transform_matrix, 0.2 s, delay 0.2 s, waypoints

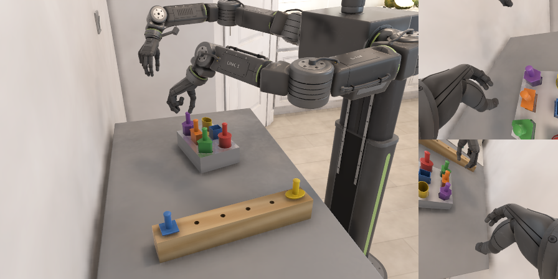R 542 -452 239, 0 0 -100, 70 72 0, 48, tips 13 9 105, 20 70 106, 5 70 105, -8 34 55, -18 33 50. L 553 -145 197, -1 -3 -100, -74 67 -1, 28, tips 13 -19 104, 20 -60 105, 5 -60 105, -9 -34 55, -18 -32 49. Base. Camera 900 760 610, -38 -79 -47, -89 45 -4
right matrix: -0.716 0.698 -0.001 0.542 0.698 0.716 -0.001 -0.452 0.000 -0.001 -1.000 0.239; gripper: 0.048; thumb: 0.013 0.009 0.105; index: 0.020 0.070 0.106; middle: 0.005 0.070 0.105; ring: -0.008 0.034 0.055; little: -0.018 0.033 0.050
left matrix: -0.670 -0.743 -0.011 0.553 -0.742 0.670 -0.031 -0.145 0.030 -0.012 -0.999 0.197; gripper: 0.028; thumb: 0.013 -0.019 0.104; index: 0.020 -0.060 0.105; middle: 0.005 -0.060 0.105; ring: -0.009 -0.034 0.055; little: -0.018 -0.032 0.049
base: 0.000 0.000 0.000

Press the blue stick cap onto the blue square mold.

right matrix: -0.717 0.697 -0.001 0.542 0.697 0.717 -0.002 -0.453 -0.001 -0.002 -1.000 0.239; thumb: 0.013 0.008 0.105; middle: 0.005 0.069 0.105; ring: -0.008 0.034 0.054
left matrix: -0.582 -0.813 -0.003 0.602 -0.813 0.582 -0.017 -0.047 0.016 -0.007 -1.000 0.197; thumb: 0.013 -0.020 0.104
base: 0.000 -0.001 0.001
